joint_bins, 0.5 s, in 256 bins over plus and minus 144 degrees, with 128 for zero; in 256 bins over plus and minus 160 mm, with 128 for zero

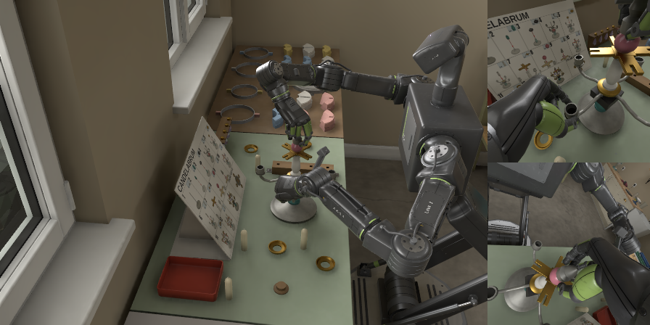R joints 98 0 -70 52 123 -106 -78, 446 59 287, 0 1 -100, -81 59 0, 34, tips 15 22 124, 24 71 125, 7 71 126, -10 40 66, -22 39 59. L joints 60 68 -57 117 90 -53 35, 444 176 161, -16 -50 -85, -95 32 0, 11, tips 15 -29 124, 15 -66 125, 7 -45 63, -10 -43 56, -22 -42 51. Torso joints 333. Base. Camera 418 1376 1106, 12 -81 -57, -99 -14 -2

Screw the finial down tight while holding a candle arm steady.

128 128 128 127 128 127 127 91 128 128 128 128 128 128 128 128 128 128 128 128 128 128 128 128 128 128 128 128 128 128 0 129 128 128 128 128 128 128 128 128 128 128 128 128 128 128 128 128 128 128
